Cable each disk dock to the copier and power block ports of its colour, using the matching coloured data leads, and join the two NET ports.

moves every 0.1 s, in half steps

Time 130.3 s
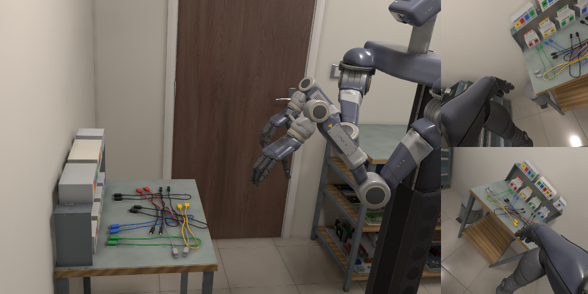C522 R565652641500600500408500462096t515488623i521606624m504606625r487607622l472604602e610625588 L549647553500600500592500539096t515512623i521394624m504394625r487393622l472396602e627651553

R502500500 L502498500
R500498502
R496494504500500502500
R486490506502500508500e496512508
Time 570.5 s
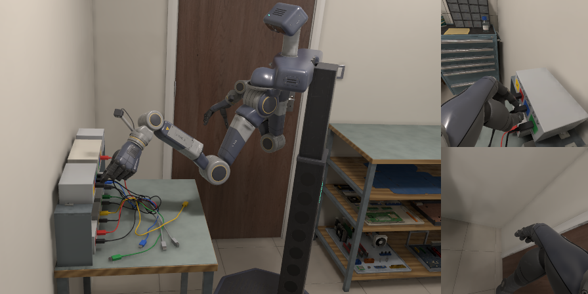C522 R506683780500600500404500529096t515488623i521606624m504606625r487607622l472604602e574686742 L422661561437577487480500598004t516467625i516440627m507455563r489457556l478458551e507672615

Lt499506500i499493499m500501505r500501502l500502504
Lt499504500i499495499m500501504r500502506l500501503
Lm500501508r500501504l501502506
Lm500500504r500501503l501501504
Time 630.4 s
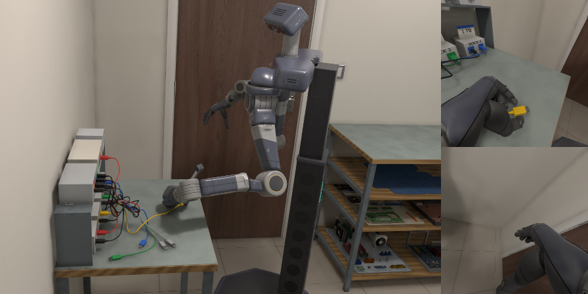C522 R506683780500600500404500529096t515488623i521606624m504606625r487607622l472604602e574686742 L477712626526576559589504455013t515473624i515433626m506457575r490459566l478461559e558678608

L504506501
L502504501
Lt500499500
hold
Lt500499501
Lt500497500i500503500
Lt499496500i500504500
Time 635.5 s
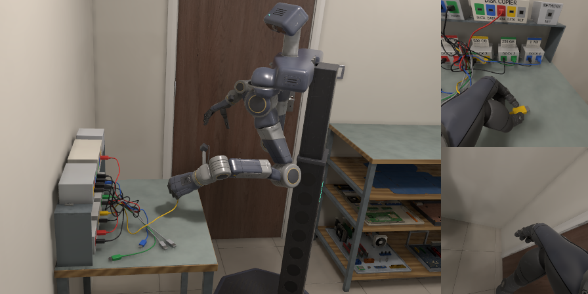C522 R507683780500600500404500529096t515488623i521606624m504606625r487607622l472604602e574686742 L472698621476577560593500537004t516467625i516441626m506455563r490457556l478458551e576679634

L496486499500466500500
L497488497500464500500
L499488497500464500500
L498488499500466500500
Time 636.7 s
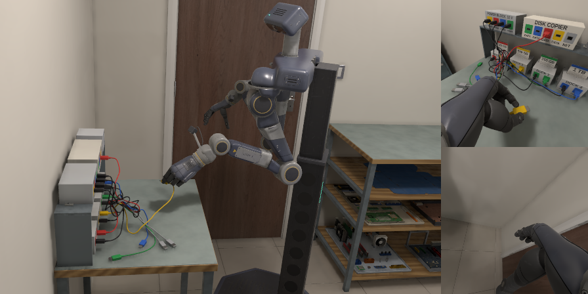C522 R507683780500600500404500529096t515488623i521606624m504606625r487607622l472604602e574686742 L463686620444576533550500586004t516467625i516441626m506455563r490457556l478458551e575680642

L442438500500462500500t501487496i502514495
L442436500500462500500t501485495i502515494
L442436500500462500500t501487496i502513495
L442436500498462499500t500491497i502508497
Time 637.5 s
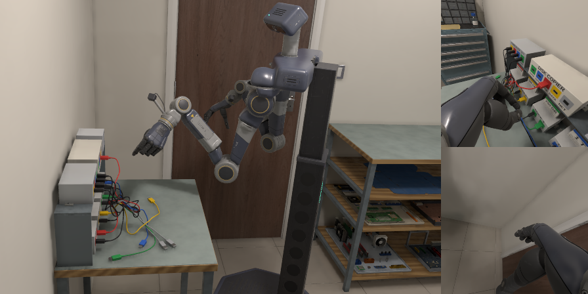C522 R506683780500600500404500529096t515488623i521606624m504606625r487607622l472604602e574686742 L433661618436577496494500600000t515461624i517446625m506457571r490460564l479461557e517681644

L425492485500472500500t500496501i500504500m500500503
L436502483500482500500t500497499i501505498
L466504489t501489496i502513496m500500498r500500498l500500498
Lt502485494i503516494m500500497r500500497
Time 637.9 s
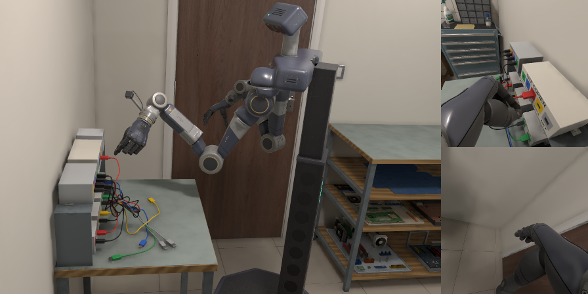C522 R506683780500600500404500529096t515488623i521606624m504606625r487607622l472604602e575686742 L420661615438577487479500598000t515460625i517448626m506457574r490460566l479461560e504674646

L504498500499500502500t500494498i501507498m500500497r500500497l501500497
Lt500495499i500505499m500500497r500500497l501500497
Lt500497500i498499500m500500497r500499498l500500498
Lt500493498i500503499m500500499
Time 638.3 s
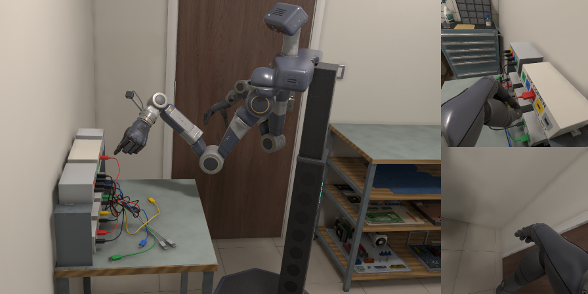C522 R507683780500600500404500529096t515488623i521606624m504606625r487607622l472604602e575686742 L420661615437577486479500598000t514460625i517448626m506456569r490460562l479460556e505675646

Lt501494498
L512502502t501499499i501501500m500500502r500500501l500500501
L524504505t500509500i499492500m500500503r500500502l500500502
L534506506500504500500t500514500i498486500m500500504r500501503
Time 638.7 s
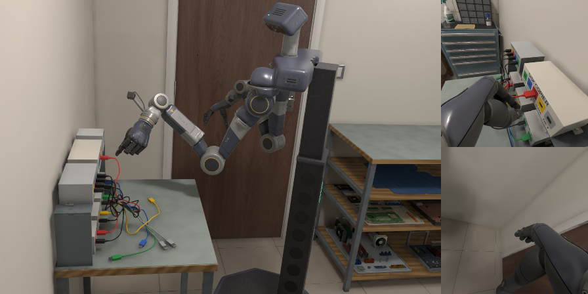C522 R506683780500600500404500529096t515488623i521606624m504606625r487607622l472604602e575686742 L422661615437577486479500598000t515460624i517447626m506456571r490459563l479461557e507676646

L540510506500512500500r500501503l500500502
L548514509500522500500m500500502r500500502l500500502
L554518509500530500500
L559526507500534500500
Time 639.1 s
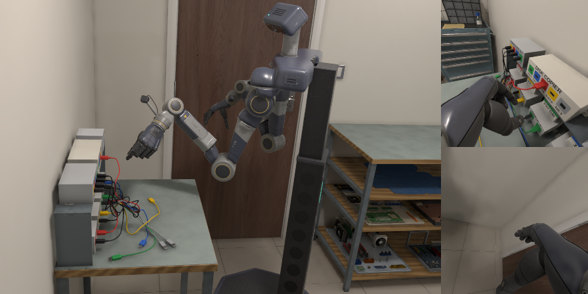C522 R506683780500600500404500529096t515488623i521606624m504606625r487607622l472604602e574686742 L432665618436577496495500600012t514472624i515434626m506456574r490460566l478461559e519682644

L561532508500534500500
L557540506500534500500
L552548504502534501500
L544554501502534501500
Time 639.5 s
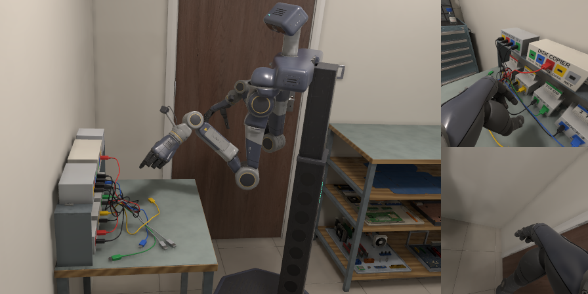C522 R507683780500600500404500529096t515488623i521606624m504606625r487607622l472604602e574686742 L444674620437577514521500598012t515473624i515434626m506456574r490460566l478461559e542686641

L539558497500534500500
L536562496500534500500
L531564497500534500500
L524566498500534500500
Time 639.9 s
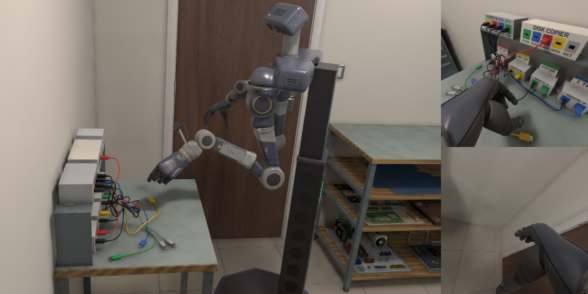C522 R507683780500600500404500529096t515488623i521606624m504606625r487607622l472604602e574686742 L452688620443577530546500589013t515473624i515434626m506456574r490460566l478461559e564684641

L521566501500534500500
L513560505500534500500
L505554508500534500500
L498544512500534500500
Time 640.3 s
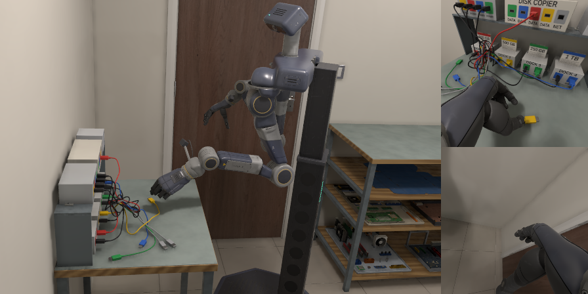C522 R506683780500600500404500529096t515488623i521606624m504606625r487607622l472604602e574686742 L455700621452577542565500576013t515473624i515434626m506456574r490460566l478461559e570682642

L491534514500530500500
L490524516501518503500
L493516512
L498506506500500500500
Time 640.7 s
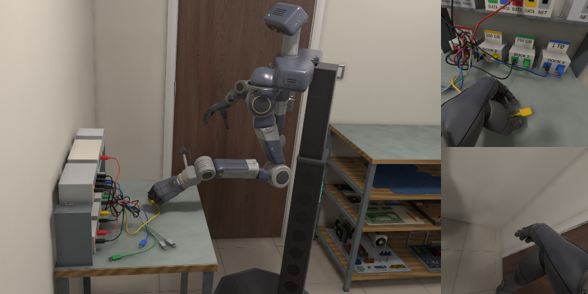C522 R506683780500600500404500529096t515488623i521606624m504606625r487607622l472604602e574686742 L453708625459576550578500563013t515473624i515434626m506456574r490460566l478461559e568683641

L501500503
hold
hold
L496506505t500498500i500501500
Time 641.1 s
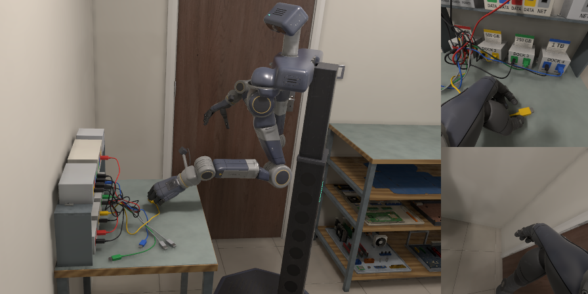C522 R506683780500600500404500529096t515488623i521606624m504606625r487607622l472604602e574686742 L453708625459576550577500563013t515473624i515434626m506456574r490460566l478461559e568683641

L490512511
L489514513497500501500
L492514510
L497512508
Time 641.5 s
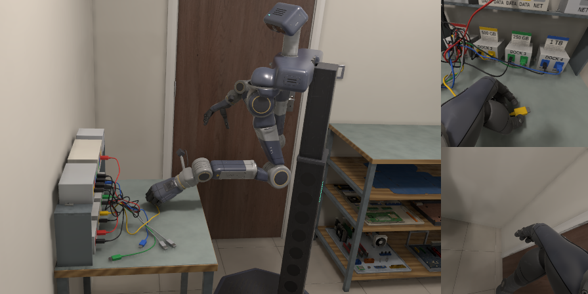C522 R506683780500600500404500529096t515488623i521606624m504606625r487607622l472604602e574686742 L451711628459577549578501563010t515471624i515435626m506456574r490460566l478461559e567683641

L499512504
L500510500
L500504500
L502504501
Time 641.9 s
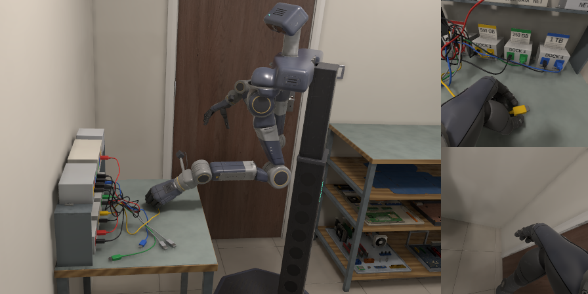C522 R507683780500600500404500529096t515488623i521606624m504606625r487607622l472604602e574686742 L450713628459577549577501563010t515471624i515435626m506456574r490460566l478461559e567683641

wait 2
Lt500496500i501507500
hold
Lt500496500i501507500
hold
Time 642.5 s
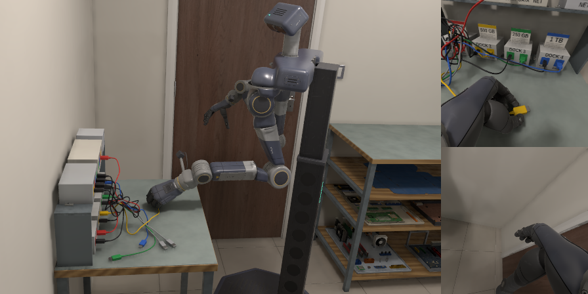C522 R507683780500600500404500529096t515488623i521606624m504606625r487607622l472604602e574686742 L450713628459577549578501563006t516469625i516440626m506456574r490460566l478461559e567683641

Lt500495499i501507498
Lt500491497i501511496m500500497r500500498l501500498
Lt500488496i501512495r500500497
Lm500500497l501500497
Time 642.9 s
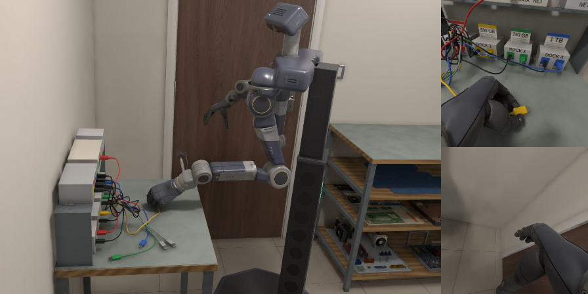C522 R507683780500600500404500529096t515488623i521606624m504606625r487607622l472604602e574686742 L450713628459577549578501563005t516470624i516442626m506456572r490460564l479461558e567683641

Li502510497m500500497r500500497
Lm500500497r500500497l500500498
L500502500m500500497l500500498
Lt500488497m500500497r500500497l500500498
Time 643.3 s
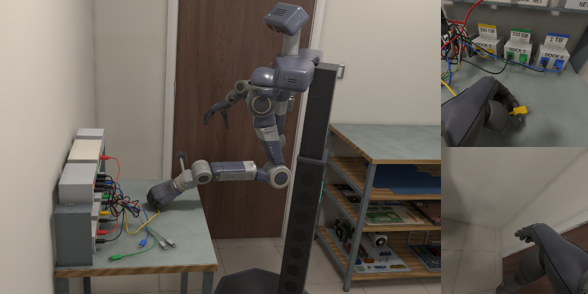C522 R507683780500600500404500529096t515488623i521606624m504606625r487607622l472604602e574686742 L450713628459577549578501563005t516469624i516442626m506456569r491460561l479460555e567683641

hold
Li501511496m500500497r499499497l500499498
hold
L501498498t501482495i502516494m500500497l500499498
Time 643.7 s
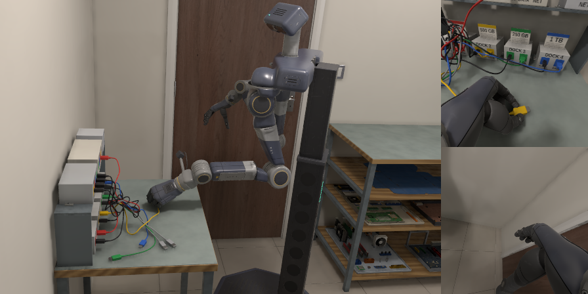C522 R507683780500600500404500529096t515488623i521606624m504606625r487607622l472604602e574686742 L450713628459577549578501563005t516469624i516442626m507456565r490459558l479460553e567683641

L503494499503500499500t502477492i504521491m500499498r500499499
L504484495t501479493i503519493m500499498l500499499
L503474492t501486496i502512496r500499499l500499499
L505468493500494500500t501489497i502510497r500499499
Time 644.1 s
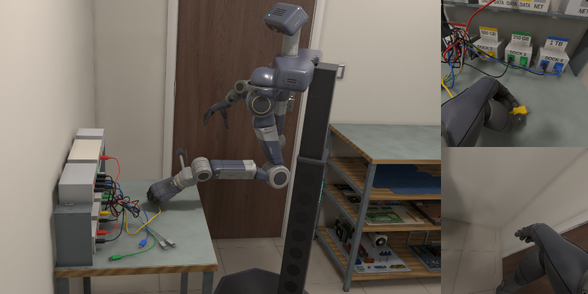C522 R506683780500600500404500529096t515488623i521606624m504606625r487607622l472604602e574686742 L450710627459576550578500563005t515468624i516442626m507455563r490458557l478459551e566683641

L507462494500480500500i502511496r500499499
L505454493500470500500r500499499
L498446493500466500500
L493444491500464500500
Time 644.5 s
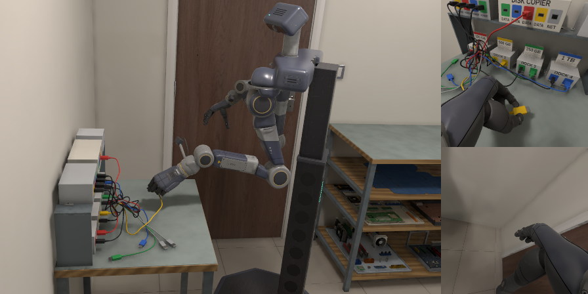C522 R507683780500600500404500529096t515488623i521606624m504606625r487607622l472604602e574686742 L450699625449577539561500580005t515468624i516442626m507455563r490457556l478458551e567683641

L488444491500464500500t502487496i502512496
L486444493500464500500t502489497i502511497
L484444492500464500500t502488496i502512496
L483444494500464500500t502486496i502515495
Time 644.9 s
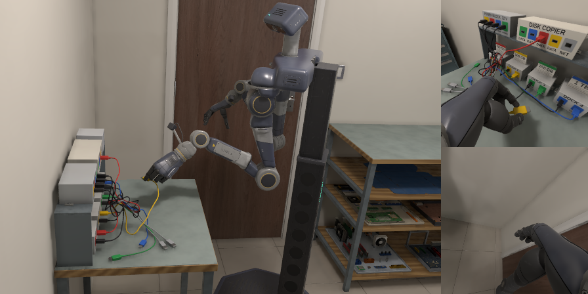C522 R506683780500600500404500529096t515488623i521606624m504606625r487607622l472604602e574686742 L446686623440577524536500593005t515468624i516441626m507455563r490457556l478458551e558685641

L481444493500464500500t501489497i501512496
L479444494500464500500
L477446494500466500500t502489497
L477446494500466500500i502511496
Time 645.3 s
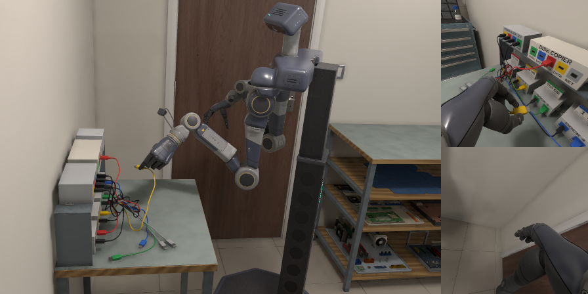C522 R506683780500600500404500529096t515488623i521606624m504606625r487607622l472604602e574686742 L442675621436576508513500599005t515468624i516441626m507455563r490457556l478458551e539686641

L475448493500464500500
L470450493500464500500
L466454494500466500500
L460462492500470500500
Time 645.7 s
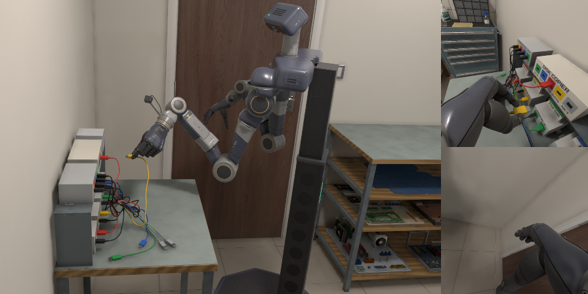C522 R506683780500600500404500529096t515488623i521606624m504606625r487607622l472604602e574686742 L435664619436576491485500599005t516468624i516441626m507455563r490457556l478458551e518681644

L454472487500476500500
L452482486500484500500
L454492487
L458498487
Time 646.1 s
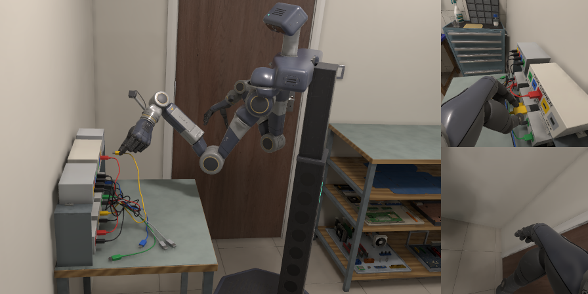C522 R506683780500600500404500529096t515488623i521606624m504606625r487607622l472604602e575686742 L422660616438576483473500596005t516468624i516441626m507455563r490457556l478458551e505675646

L466502488
L474502490
L481502495
L488500498
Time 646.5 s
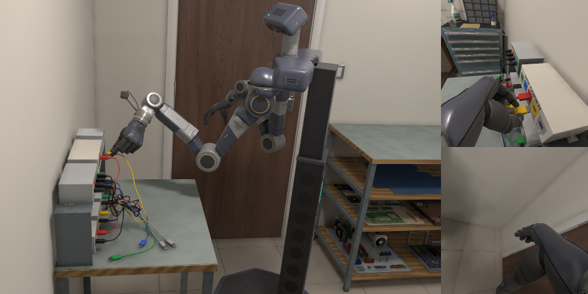C522 R506683780500600500404500529096t515488623i521606624m504606625r487607622l472604602e575686742 L416661614438576483473500596005t516468624i516441626m507455563r490457556l478458551e502672646

hold
hold
hold
hold
L496500499500506500500
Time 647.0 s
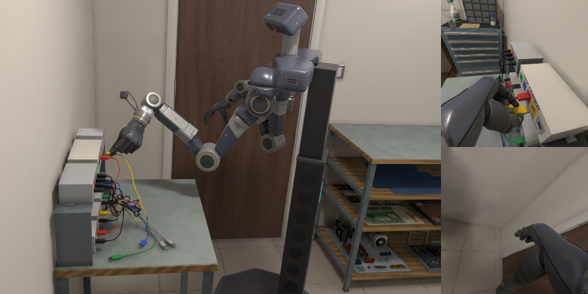C522 R506683780500600500404500529096t515488623i521606624m504606625r487607622l472604602e575686742 L416661614438576483474500597005t516468624i516441626m507455563r490457556l478458551e501672646

L492500499500512500500
L492500497500510500500
L495500496
L496498499t501490497i501510497
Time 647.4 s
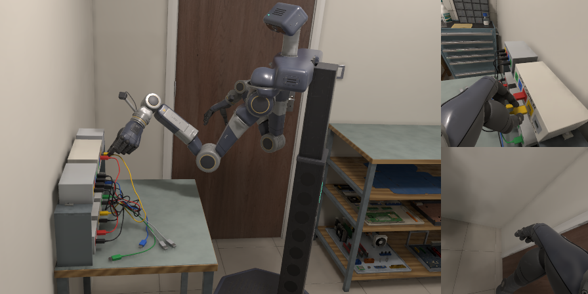C522 R506683780500600500404500529096t515488623i521606624m504606625r487607622l472604602e575686742 L414662614437577487479500598005t516468624i516441626m507455563r490457556l478458551e501672645

L498498499
Lt501489497
L497500501i502512496
L496500500t502488497i502514496
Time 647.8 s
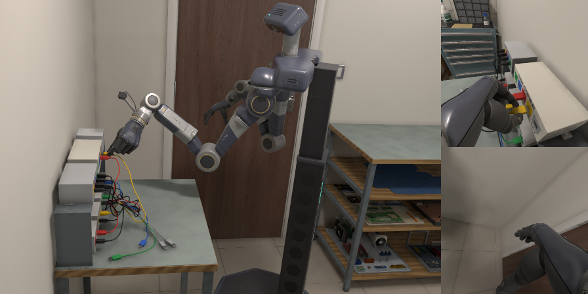C522 R507683780500600500404500529096t515488623i521606624m504606625r487607622l472604602e574686742 L413661614437576487479500598005t515468624i516441626m507455563r490457556l478458551e501672645

L496498500t503486496i503516495
L496498500t503484496i503518494
Lt503483494i503520492
Lt503481494i503521492
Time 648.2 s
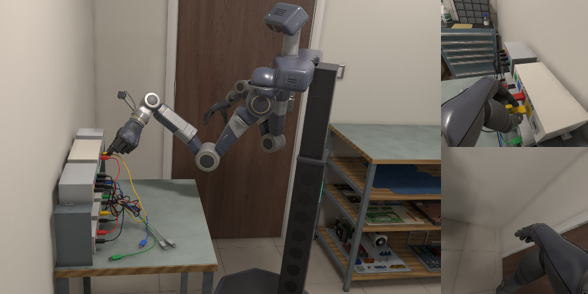C522 R507683780500600500404500529096t515488623i521606624m504606625r487607622l472604602e574686742 L413661614437577487479500598004t515467624i515441626m507455563r490457556l478458551e501672645

Li504521491
Lt504479492i505524490
L495502502t504477491i505526489
L493502502t505476491
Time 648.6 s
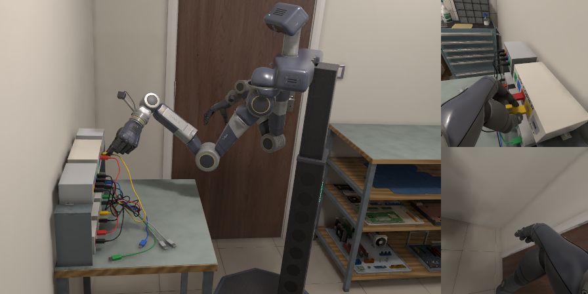C522 R507683780500600500404500529096t515488623i521606624m504606625r487607622l472604602e574686742 L413661614437577486479500598003t514466624i515441626m507455563r490457556l478458551e500672645

L492500504
L490502503i505526488
hold
L490500503
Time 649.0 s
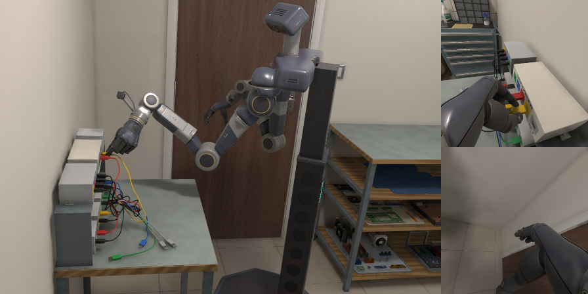C522 R507683780500600500404500529096t515488623i521606624m504606625r487607622l472604602e574686742 L413661614437577486479500598003t515466624i516441626m507455563r490457556l478458551e500671645

hold
hold
hold
Lt506467485i507535481
L491502501500500500500t506464482i508538478
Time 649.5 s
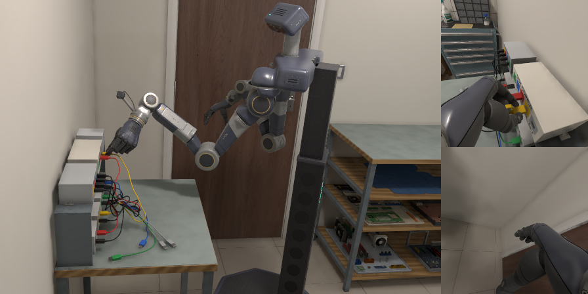C522 R507683780500600500404500529096t515488623i521606624m504606625r487607622l472604602e574686742 L412661614437577486478500598003t515466624i516441626m507455563r490457556l478458551e500671645

L489504502t507464482i509539478
hold
L486502503
L486504503
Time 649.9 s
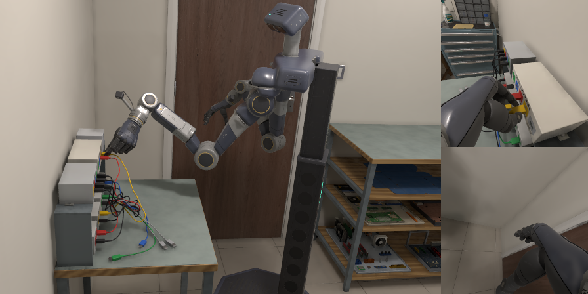C522 R507683780500600500404500529096t515488623i521606624m504606625r487607622l472604602e574686742 L411661614437577485478500597002t514465624i515440626m507455563r490457556l478458551e499671646

L486504503
L486504503
hold
L487506501
hold
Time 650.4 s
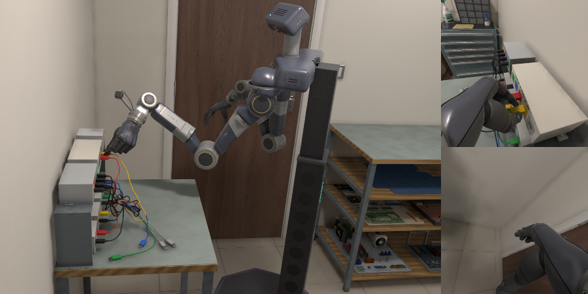C522 R507683780500600500404500529096t515488623i521606624m504606625r487607622l472604602e574686742 L411661614437577485477500597002t514465623i515440626m507455563r490457556l478458551e499670646

L487504501
hold
L487506501
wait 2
L494504500t508470486i508536481
